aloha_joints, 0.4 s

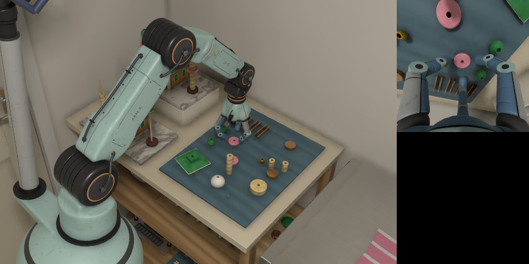R joints 0 36 92 0 45 -84, 530 4 49, 0 0 -100, 9 100 0, 52, tips 0 -34 147, 30 17 147, -29 17 146. Torso joints 279. Base. Camera -419 -787 1180, 52 53 -67, 71 -70 0
[-0.006, 0.628, 1.602, 0.002, 0.779, -1.472, 0.37, 0.000, -0.034, 0.147, 0.030, 0.017, 0.147, -0.029, 0.017, 0.146, 0.279, 0.000, 0.000, 0.000]

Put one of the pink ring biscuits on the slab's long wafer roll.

[-0.006, 0.674, 1.605, 0.002, 0.731, -1.472, 0.28, 0.000, -0.026, 0.147, 0.024, 0.014, 0.147, -0.026, 0.015, 0.147, 0.279, 0.000, 0.000, 0.000]
